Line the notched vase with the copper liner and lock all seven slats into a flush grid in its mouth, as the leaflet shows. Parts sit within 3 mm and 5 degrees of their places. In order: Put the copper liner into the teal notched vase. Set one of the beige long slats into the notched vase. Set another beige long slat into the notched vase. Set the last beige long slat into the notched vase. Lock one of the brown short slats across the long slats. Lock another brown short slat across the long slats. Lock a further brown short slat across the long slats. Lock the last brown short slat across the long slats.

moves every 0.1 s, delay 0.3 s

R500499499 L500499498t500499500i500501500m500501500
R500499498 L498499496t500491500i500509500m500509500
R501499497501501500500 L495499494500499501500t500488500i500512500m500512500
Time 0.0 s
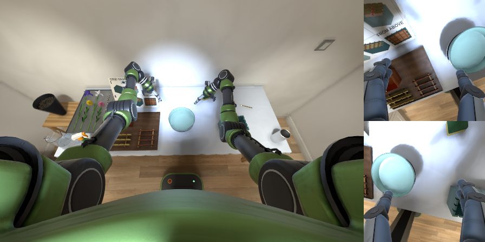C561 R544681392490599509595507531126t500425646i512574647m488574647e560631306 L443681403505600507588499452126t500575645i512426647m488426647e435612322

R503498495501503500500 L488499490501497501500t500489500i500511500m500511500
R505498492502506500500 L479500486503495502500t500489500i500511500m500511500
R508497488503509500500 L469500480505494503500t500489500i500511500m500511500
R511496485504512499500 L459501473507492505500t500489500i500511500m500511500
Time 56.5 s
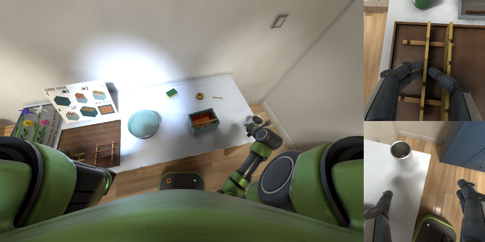C562 R606676321549585519550491414126t500425646i512574647m488574647e539656231 L297720285460590483478508597014t500516645i512485646m488485646e405651255

Lt500495500i500504500
Lt500495500i500505500m500505500
Lt500495500i500506500m500506500
Lt500495500i500505500m500506500
Lt500500499i500501500m500506500
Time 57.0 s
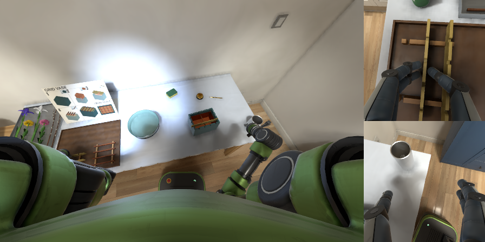C562 R606676322549585519550491414126t500425646i512574647m488574647e539656231 L297721286460590483478508597010t500514646i512487647m488487647e405651255

Lt500496498i500503498m500502498
Lt500491496i500507497m500505497
Lt500486494i500510496m500508496
Lt500486494i500511496m500509496
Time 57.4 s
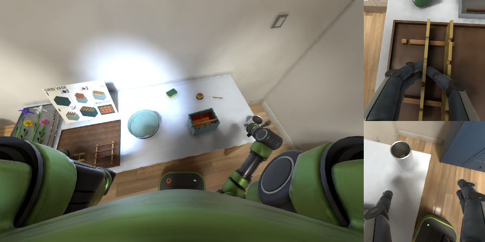C562 R606676321549585519550491414126t500425646i512574647m488574647e539656231 L297720286460590483478508597003t500511646i512491648m488492648e405651255

Lt500487494
Li500511495
hold
hold
L501494499
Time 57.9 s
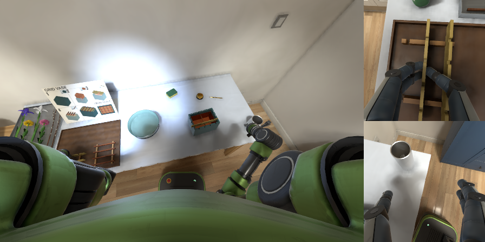C562 R606676321549585519550491414126t500425646i512574647m488574647e539656231 L297721286460590483478508597001t500510645i512491647m488492646e405651255

L501489499
L501479499
L501470499
L501459499
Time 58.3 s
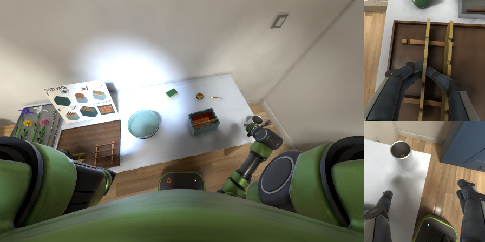C562 R606676321549585519550491414126t500425646i512574647m488574647e539656231 L297720286460590483478508597001t500510645i512491647m488492646e405651255

L501452499
L501447499
L501446499
L500446499
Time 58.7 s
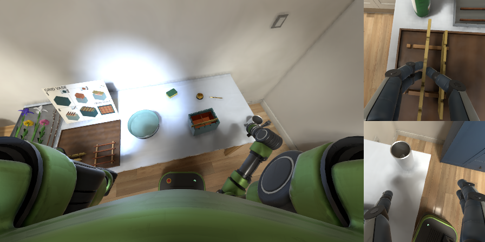C562 R606676322549585519550491414126t500425646i512574647m488574647e539656231 L297710286460590483478508597001t500510645i512492647m488492646e407652255

L500446499
L500446499
L501446499
L502447500
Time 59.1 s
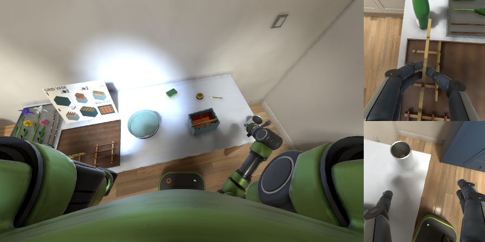C562 R606676322549585519550491414126t500425646i512574647m488574647e539656231 L297692286459590483478508597001t500510645i512492647m488492646e407652255

L504449502500501500500
L512457508500504500500
L521467514500508500500
L533480523500513500500
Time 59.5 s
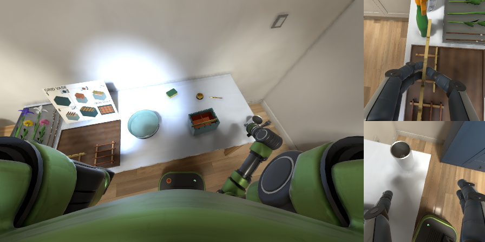C562 R606676321549585519550491414126t500425646i512574647m488574647e539656231 L298674286459590483478508597001t500510645i512492647m488492646e403650256

L543490530500517499500
L552499536500520499500
L556503538500522500500
L559506538500522500500
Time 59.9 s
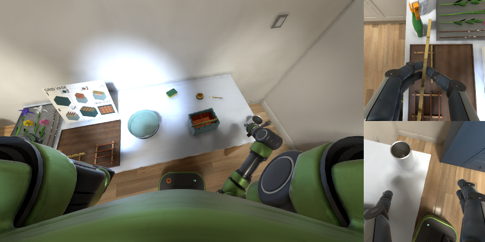C562 R606676322549585519550491414126t500425646i512574647m488574647e539656231 L305664291458590488488508599001t500510645i512492647m488492646e403650257

L560507538500523500500
L561507537500523499500
L562507536500523499500t500488495m500510496
L563506535500523500500
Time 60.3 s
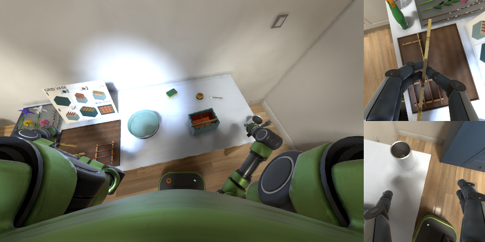C562 R606676321549585519550491414126t500425646i512574647m488574647e539656231 L323665305456590498513509599001t500510645i512492647m488492646e413654257

L564506534500522500500
L564506533500522500500
L564507532500522499500
L564507530500522499500
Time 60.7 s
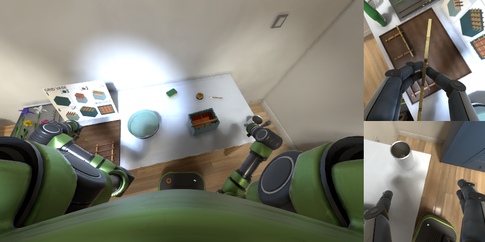C562 R606676321549585519550491414126t500425646i512574647m488574647e539656231 L343668317457590509539509592001t500510645i512492647m488492647e424656255

L564507529501522499500
L565506528501522499500
L565507526501522499500
L566507525500522500500
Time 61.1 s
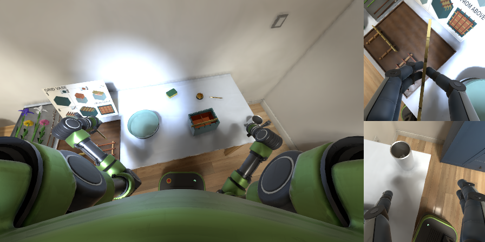C562 R606676321549585519550491414126t500425646i512574647m488574647e538656231 L365670329460590519560510579001t500510645i512492647m488492647e432658252

L567507525500523500500
L568506524500523500500
L569507522500523499500
L568507521501523499500
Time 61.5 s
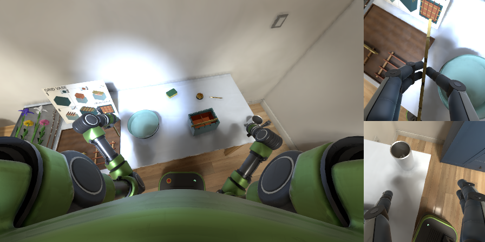C562 R606676321549585519550491414126t500425646i512574647m488574647e538656231 L387673338466590529578510561001t500510645i512492647m488492647e437658249

L568507520501523499500
L568507518501523499500
L569506517500523499500
L569506516500523499500
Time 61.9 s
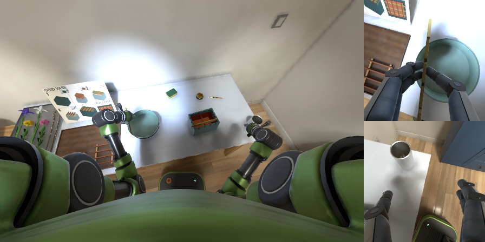C562 R606676321549585519550491414126t500425646i512574647m488574647e538656231 L410675346475590536592510539001t500510645i512492647m488492647e439658247

L569506515500523500500
L569507514500524499500
L570507513500524499500
L570506511500525499500
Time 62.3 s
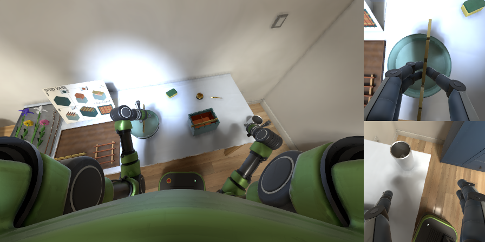C562 R606676321549585519550491414126t500425646i512574647m488574647e538656231 L433678353485590541599510513001t500510645i512492647m488492647e439658248

L570506510501525499500
L569506509501525499500
L568507508500525499500
L567506507500525500500
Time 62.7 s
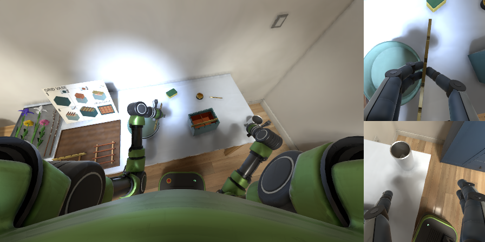C562 R606676321549585519550491414126t500425646i512574647m488574647e538656231 L457680357497590544598510486001t500510645i512492647m488492647e439658253

L566506506500525500500
L564505505500525499500
L563505504500525499500
L561505503500525499500
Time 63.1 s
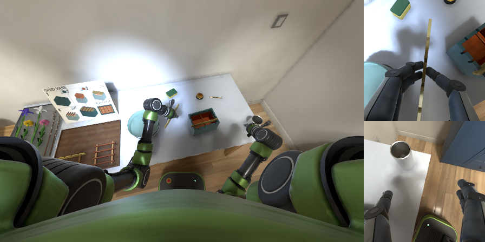C562 R606676321549585519550491414126t500425646i512574647m488574647e538656231 L480683360509590543590511458001t500510645i512492647m488492647e442657261

L559505502501525500500
L557505501500525500500
L555504501500524499500
L552504501500523499500
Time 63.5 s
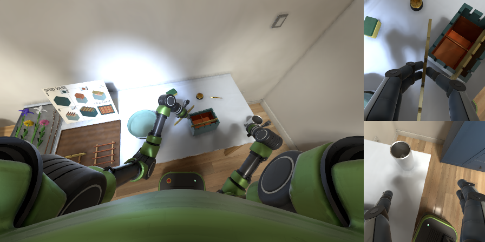C562 R606676321549585519550491414126t500425646i512574647m488574647e538656231 L502685362521590539575511434001t500510645i512492647m488492647e448654271

L547504500500522499500
L542505500500520500500
L536505499500518500500
L528506499500514500500t500489495m500511495
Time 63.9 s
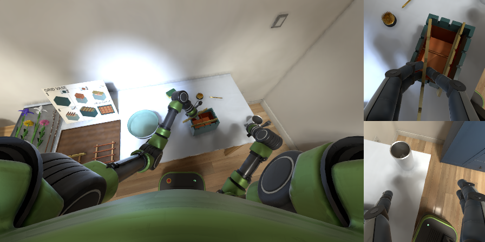C562 R606676321549585519550491414126t500425646i512574647m488574647e538656231 L520687362531590531554511416001t500510645i512492647m488492647e456649281

L520507499500511499500
L512507499
L505506500
L501503499501501500500
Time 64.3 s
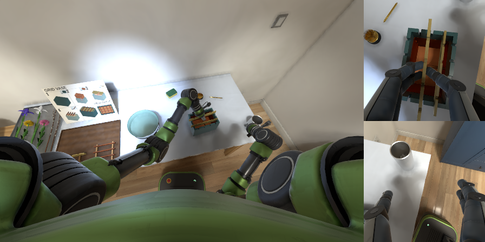C562 R606676321549585519550491414126t500425646i512574647m488574647e538656230 L532689362537590524536511407001t500510645i512492647m488492646e463644289

L500501499
hold
hold
hold
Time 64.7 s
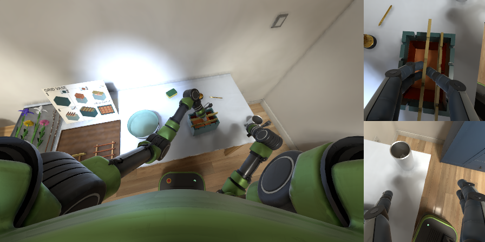C562 R606676321549585519550491414126t500425646i512574647m488574647e538656230 L535691362538589523532511406001t500510645i512492647m488492646e465642291

hold
hold
L497499499
hold
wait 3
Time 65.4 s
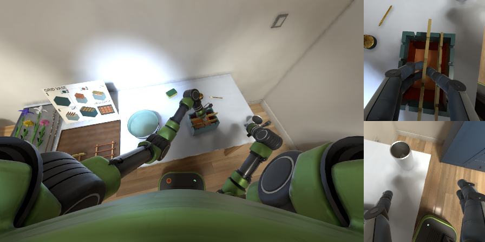C562 R606676321549585519550491414126t500425646i512574647m488574647e538656231 L535691362538589524532511406001t500510645i512492647m488492646e465642291

L499500499
L500501500499499499500
L500503501499498499500
L500504501
L499505500
L499505499
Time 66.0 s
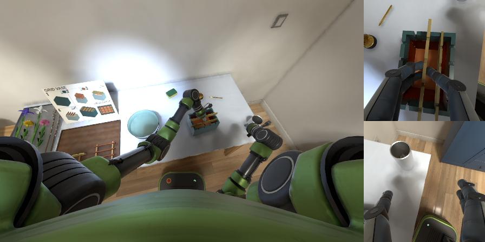C562 R606676321549585519550491414126t500425646i512574647m488574647e538656231 L534691362538589523532511406001t500510645i512492647m488492646e465642290

L499505499
L499505499
L499505499
L499505499
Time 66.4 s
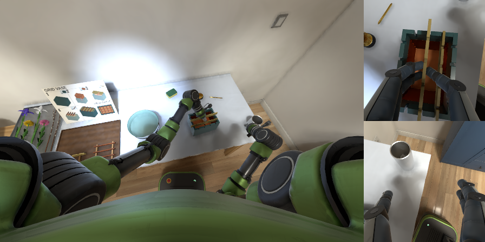C562 R606676321549585519550491414126t500425646i512574647m488574647e538656231 L535693363538589523534510406001t500510645i512492647m488492646e465642291

L499505499
L499505499
L499505499
L499505499
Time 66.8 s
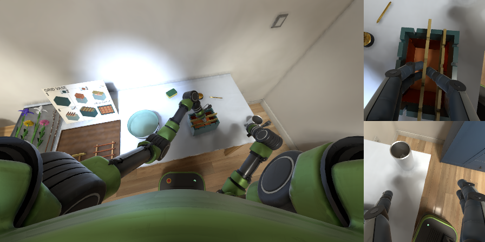C562 R606676321549585519550491414126t500425646i512574647m488574647e538656231 L535695363538589523534510406001t500510645i512492647m488492646e465642291

L499505499
L499505499
L499505499
L499505499
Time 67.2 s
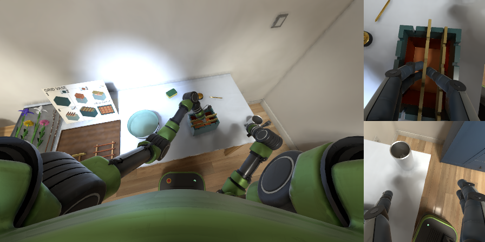C562 R606676321549585519550491414126t500425646i512574647m488574647e538656231 L534697363538589523534510406001t500510645i512492647m488492646e465642291

L499504499
L499504499
hold
hold
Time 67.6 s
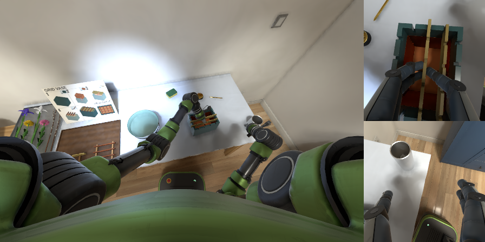C562 R606676321549585519550491414126t500425646i512574647m488574647e538656231 L535699363539589523534510406001t500510645i512492647m488492646e465642291

L499505499
L499506499t500492497i500508497m500508497
Lt500497499i500503499m500503499
Lt500501500i500499500m500499500
L499505498t500502500i500498500m500498500
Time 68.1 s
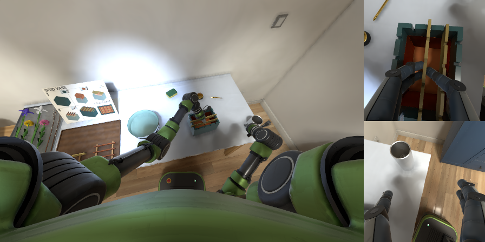C562 R606676321549585519550491414126t500425646i512574647m488574647e538656231 L535699363539589523534509406001t500510645i512492646m488492646e465642292

L499504498t500501500i500499500m500499500
L499500498t500502500i500499500m500499500
L497495498501499501500t500507500i500493500m500494500
L492489498502496501500t500509501m500493500
L485484498501493500500t500509501i500495500
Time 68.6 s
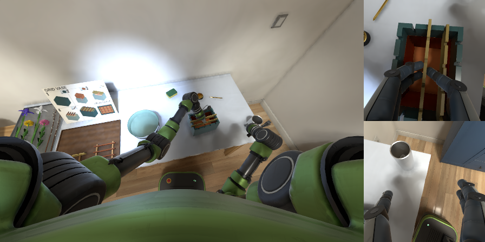C562 R606676321549585519550491414126t500425646i512574647m488574647e538656231 L535699363539589522534509406003t500511645i512490647m488491646e465642292

L473483498501488500500
L463486499500483500500t500500501
L454491499500479500500t500498500
L449493500500477500500t500497500
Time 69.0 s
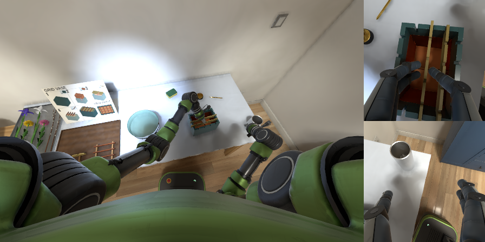C561 R612672322549585519549491414126t500425646i512574647m488574647e543653232 L538693364538589524536510407017t500519645i512484647m488485646e469640291

L445495499500476500500
L443495499500475500500
L441495499501475500500
L440495499501476500500
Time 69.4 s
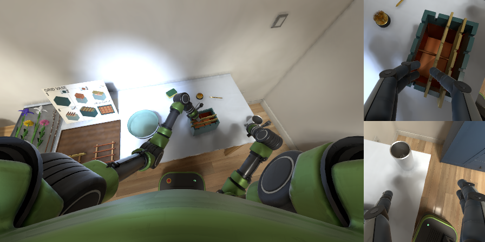C562 R606676321549585519550491414126t500425646i512574647m488574647e538656231 L519692363531589532556510418018t500519646i512484647m488484646e456649281

L439495498500476500500
L437495497500476500500
L435495496500475500500
L434495496500475501500
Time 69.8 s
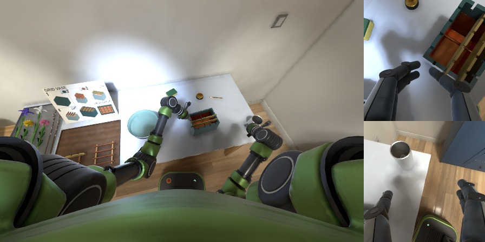C562 R606676321549585519550491414126t500425646i512574647m488574647e538656231 L499691363521589540577510437017t500518646i512484647m488484646e448654271

L433495495500475501500
L433495494500475500500
L432496492500475500500
L431497491500476500500
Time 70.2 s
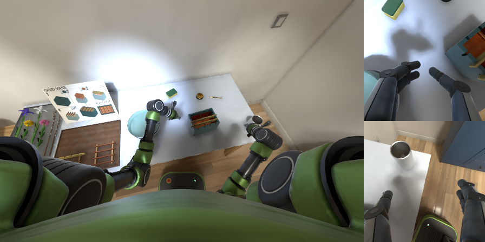C562 R606676321549585519550491414126t500425646i512574647m488574647e538656231 L478689362510589544592509461017t500518646i512484647m488484646e442657262

L431498490500476501500
L431499489500476501500
L431499488500476501500
L430499487500476501500
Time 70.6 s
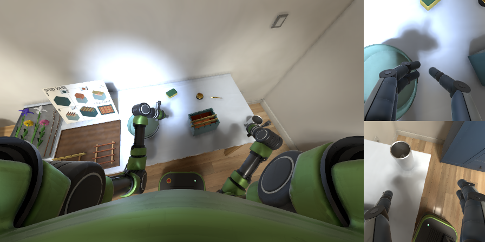C562 R606676321549585519550491414126t500425646i512574647m488574647e538656231 L455688361497590545599509488017t500517646i512484647m488484646e439658254

L430499485500477501500
L431500484500477501500
L432500483500477501500
L432500482500477501500
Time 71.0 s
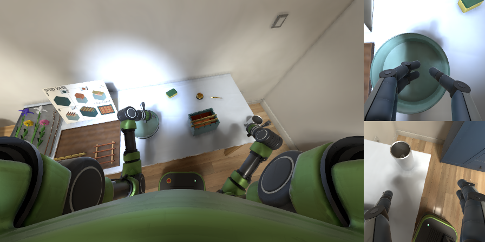C562 R606676321549585519550491414126t500425646i512574647m488574647e538656231 L431688357485590542598509516017t500517646i512484647m488484646e439658249

L432500481500478501500
L433502480500478500500
L434504479500478500500
L435507478500478501500
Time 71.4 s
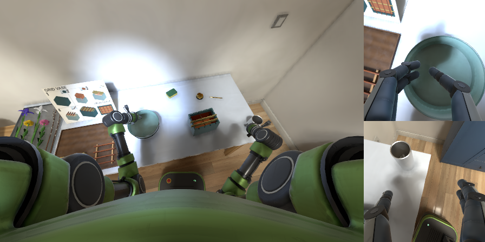C562 R606676321549585519550491414126t500425646i512574647m488574647e538656231 L408688351475590536591509541017t500517646i512484647m488484646e439658247

L436509477500479501500
L436511476500479501500
L436513474500479501500
L435513472500478501500
